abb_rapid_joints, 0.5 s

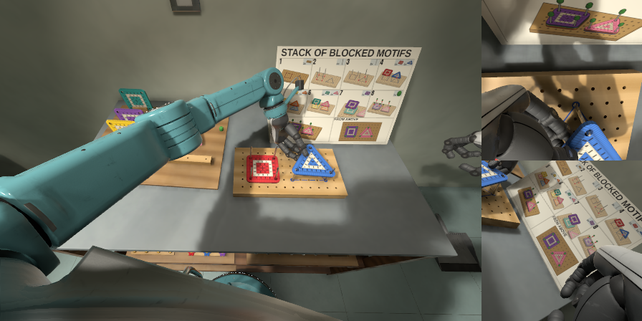R joints 79 71 -76 70 123 -56 -60, 556 -452 121, 8 9 -99, 71 69 12, 9, tips 18 30 107, 18 64 107, 7 43 74. L joints 77 -3 -65 37 94 -88 91, 521 -80 86, -54 -80 -26, -11 -24 97, 0, tips 14 -39 124, 23 -53 126, 6 -55 125. Torso joints 258. Base. Head 14 55. Camera 158 17 521, 56 14 -82, 24 -97 0
T_ROB_R: MoveAbsJ [79.1,70.7,-75.5,69.6,123.0,-55.6,-59.9], vmax, fine, tool0;
T_ROB_R: g_MoveTo 9.4;
T_ROB_R: Set_thumb [17.7,29.5,106.5];
T_ROB_R: Set_index [17.7,64.4,107.4];
T_ROB_R: Set_middle [6.6,43.4,73.9];
T_ROB_L: MoveAbsJ [77.1,-2.6,-65.0,36.9,94.3,-87.5,90.7], vmax, fine, tool0;
T_ROB_L: g_MoveTo 0.0;
T_ROB_L: Set_thumb [14.3,-39.4,124.2];
T_ROB_L: Set_index [23.0,-53.4,125.5];
T_ROB_L: Set_middle [5.9,-54.5,124.6];
Set_torso [257.9];
Set_base [0.0,0.0,0.0];
Set_head [14.0,55.0];

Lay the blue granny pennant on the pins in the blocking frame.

T_ROB_R: MoveAbsJ [79.1,70.6,-75.5,69.5,123.0,-55.6,-59.9], vmax, fine, tool0;
T_ROB_R: g_MoveTo 9.5;
T_ROB_R: Set_thumb [17.6,29.5,106.6];
T_ROB_R: Set_middle [6.6,43.7,73.5];
T_ROB_L: MoveAbsJ [77.8,-2.0,-72.0,38.3,97.2,-83.3,91.8], vmax, fine, tool0;
T_ROB_L: g_MoveTo 0.1;
T_ROB_L: Set_thumb [16.0,-58.6,116.2];
T_ROB_L: Set_index [20.7,-42.7,120.8];
T_ROB_L: Set_middle [5.4,-46.4,120.4];
Set_base [0.0,0.2,0.0];
Set_head [13.9,55.0];
